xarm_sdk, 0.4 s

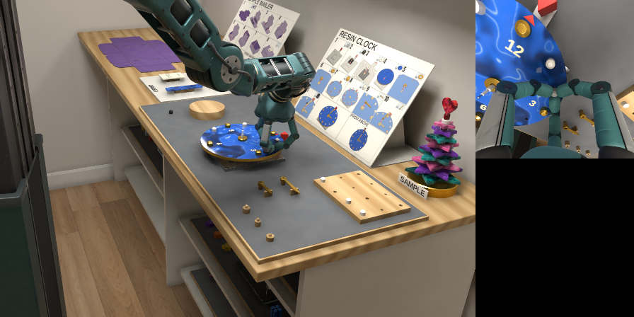R 443 336 888, 0 1 -100, 40 -91 -1, 7, tips 0 -12 135, 10 6 135, -10 6 135. Base. Camera 117 -837 1467, 18 88 -45, 98 -18 4
arm.set_servo_cartesian([442.6, 335.6, 887.7, -179.5, -0.5, 23.9])
arm.set_gripper_position(41)
arm.move_thumb(0.0, -12.1, 135.1)
arm.move_index(10.1, 5.8, 135.0)
arm.move_middle(-10.2, 5.9, 134.6)
base.move(0.0, 0.0, 0.0)

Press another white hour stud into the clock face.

arm.set_servo_cartesian([443.0, 334.8, 894.4, -179.7, 0.0, 23.9])
arm.set_gripper_position(0)
arm.move_thumb(0.0, -2.6, 128.5)
arm.move_index(-4.0, -2.2, 123.8)
arm.move_middle(4.1, -2.2, 123.9)
base.move(0.1, 0.0, 0.1)
